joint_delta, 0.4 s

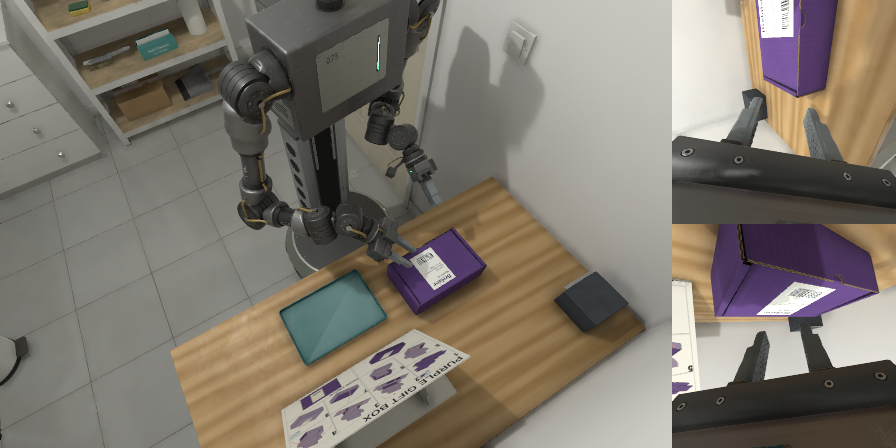R joints 0 15 -18 121 -34 -53 30, 489 -103 874, 70 45 -56, -56 83 -3, 37. L joints -12 -2 -52 130 67 -43 33, 405 75 890, 84 -11 -53, -48 31 -82, 50. Torso joints 784. Base. Camera 778 -505 1851, -44 27 -86, 61 79 -6

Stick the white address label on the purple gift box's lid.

R401388535570783437239513 L501500500498500500501500
